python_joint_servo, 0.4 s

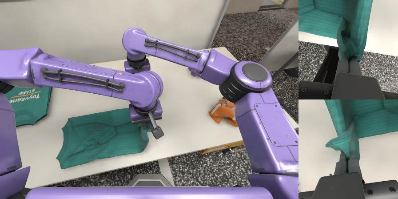R joints 97 6 91 73 -46 -115 -87, 518 45 1022, 0 0 -100, -20 98 0, 8. L joints 115 25 79 123 -43 -93 133, 327 10 1014, 0 -1 -100, 19 -98 1, 6. Torso joints 756. Base. Head 0 54. Camera 123 0 1462, 58 0 -81, 0 -100 0
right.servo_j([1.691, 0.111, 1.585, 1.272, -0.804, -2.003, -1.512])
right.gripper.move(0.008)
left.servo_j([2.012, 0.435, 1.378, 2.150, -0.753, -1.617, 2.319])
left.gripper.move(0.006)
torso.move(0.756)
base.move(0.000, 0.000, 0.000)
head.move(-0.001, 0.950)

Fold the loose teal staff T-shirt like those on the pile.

right.servo_j([1.773, -0.133, 1.604, 1.025, -0.706, -2.071, -1.469])
right.gripper.move(0.006)
left.servo_j([2.122, 0.699, 1.399, 2.310, -0.604, -1.726, 2.271])
head.move(-0.003, 0.950)
